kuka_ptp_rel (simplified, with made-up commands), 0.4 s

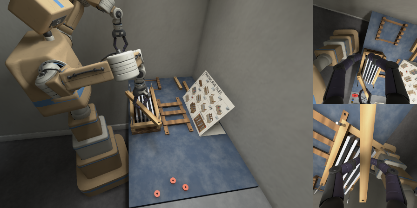R joints 112 30 -116 108 -71 13 -29, 380 -239 217, 0 -1 -100, -97 -26 0, 19, tips 0 -18 145, 0 18 145. L joints 141 19 -123 98 -70 45 -15, 385 206 392, 0 0 -100, 100 3 0, 14, tips 0 16 146, 0 -15 146. Torso joints 583. Base. Camera 199 -861 821, 30 67 -68, 92 -40 2

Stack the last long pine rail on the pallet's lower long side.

R: PTP_REL {A1 -2.01, A2 -16.01, A3 5.38, A4 -2.98, A5 0.11, A6 1.34, A7 32.59}
R: GRIP(4.5)
L: PTP_REL {A1 0.15, A2 -0.04, A3 -0.02, A4 -0.11, A5 -0.10, A6 0.18, A7 -0.14}
L: GRIP(13.9)
SET_torso({t1 -1.1})
